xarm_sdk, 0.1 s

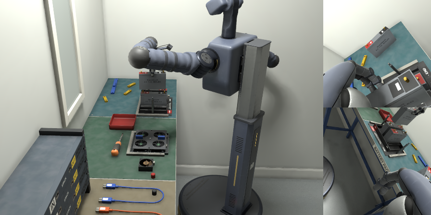R 273 -329 151, 0 0 -100, 27 96 0, 60, tips 15 10 124, 24 84 125, 6 85 125, -10 40 66, -21 39 60. L 409 177 218, -2 1 -100, -70 71 2, 28, tips 14 -25 124, 25 -67 126, 7 -68 126, -11 -43 56, -22 -42 51. Base. Camera -726 1514 874, 56 -70 -45, -78 -63 0
right.set_servo_cartesian([272.6, -328.8, 150.5, 180.0, 0.1, 164.6])
right.set_gripper_position(530)
right.move_thumb(15.0, 9.7, 124.4)
right.move_index(23.5, 84.4, 125.3)
right.move_middle(6.3, 84.7, 125.2)
right.move_ring(-9.9, 40.1, 66.5)
right.move_little(-21.5, 39.3, 59.8)
left.set_servo_cartesian([408.7, 176.8, 217.6, 179.0, -0.4, -135.6])
left.set_gripper_position(245)
left.move_thumb(14.2, -24.9, 124.3)
left.move_index(25.1, -67.2, 125.7)
left.move_middle(7.1, -68.0, 125.6)
left.move_ring(-10.5, -42.6, 55.7)
left.move_little(-22.1, -42.0, 51.0)
base.move(0.0, 0.0, 0.0)

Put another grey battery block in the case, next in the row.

right.set_servo_cartesian([271.6, -329.2, 150.9, 179.9, 0.1, 164.6])
right.set_gripper_position(532)
right.move_thumb(15.1, 9.4, 124.4)
right.move_index(23.5, 84.6, 125.3)
right.move_middle(6.2, 84.2, 125.3)
right.move_ring(-10.1, 40.6, 65.9)
right.move_little(-21.0, 39.2, 59.1)
left.set_servo_cartesian([437.3, 130.3, 222.5, 179.5, -0.4, -140.1])
left.set_gripper_position(116)
left.move_thumb(18.2, -61.1, 109.4)
left.move_index(21.9, -48.0, 119.4)
left.move_middle(5.6, -48.9, 117.3)
left.move_ring(-10.7, -42.8, 55.4)
left.move_little(-21.7, -42.0, 51.1)
